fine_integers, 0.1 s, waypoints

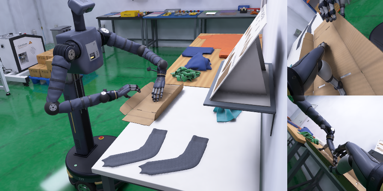R 416 -20 856, 56 56 -61, 44 43 79, 44, tips 15 16 125, 21 75 125, 4 75 125, -13 76 122, -28 78 109. L 532 100 794, 5 4 -100, 3 100 4, 96, tips 16 37 105, 14 -137 97, 1 -149 102, -17 -139 103, -39 -123 85. Base. Camera 1114 -1431 1575, -37 82 -42, 92 38 -8
41631,-2046,85584,9833,23546,11605,4392,1533,1615,12480,2089,7519,12537,433,7495,12509,-1257,7616,12177,-2760,7784,10911,53198,9955,79403,524,30908,640,9600,1560,3672,10520,1403,-13678,9664,91,-14916,10201,-1655,-13907,10343,-3876,-12336,8478,0,0,0

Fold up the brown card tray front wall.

42461,-1992,86506,9818,23574,11599,2913,1333,2915,12280,2084,7567,12554,435,7599,12529,-1267,7625,12176,-2753,7769,10911,52522,10315,77726,933,31099,2002,9600,1554,3565,10578,1423,-13667,9721,571,-14077,11072,-1157,-12579,11352,-3881,-12337,8474,-2,-3,-2
